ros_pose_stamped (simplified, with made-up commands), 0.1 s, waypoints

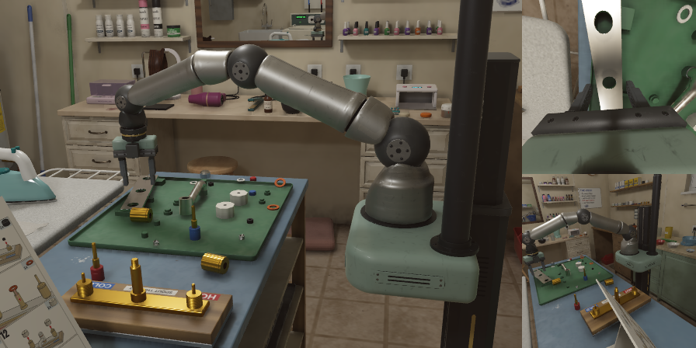R 727 -115 54, -1 -1 -100, -97 -25 1, 63. Base. Camera 48 1176 538, 24 -92 -32, -97 -24 -3
pose: {position: {x: 0.7269, y: -0.1150, z: 0.0539}, orientation: {x: 0.792, y: -0.611, z: 0.002, w: 0.008}}
gripper: {position: 0.0628}
base: {forward: 0.0000, left: 0.0000, turn_left: 0.000}

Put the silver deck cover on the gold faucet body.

pose: {position: {x: 0.7255, y: -0.1135, z: 0.0347}, orientation: {x: 0.792, y: -0.610, z: 0.004, w: 0.010}}
base: {forward: 0.0000, left: -0.0001, turn_left: 0.000}
